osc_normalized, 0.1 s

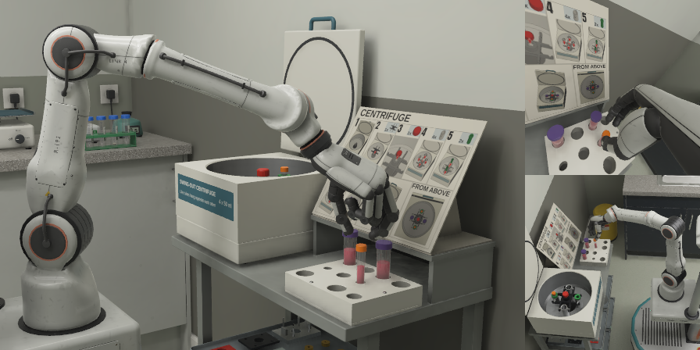R 582 -308 162, 20 17 -96, 62 -79 0, 32, tips 21 40 177, 33 93 178, 9 93 178, -14 57 94, -30 55 84. Base. Camera -341 -1316 531, 55 81 -19, 83 -56 0

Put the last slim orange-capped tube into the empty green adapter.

[0.000, 0.000, 0.000, 0.000, 0.000, 0.000, 0.52, 0.000, 0.000, 0.000, 0.000, 0.000, 0.000, 0.000, 0.000, 0.000, 0.000, 0.000, 0.000, 0.000, 0.000, 0.000, 0.000, 0.000, 0.000]
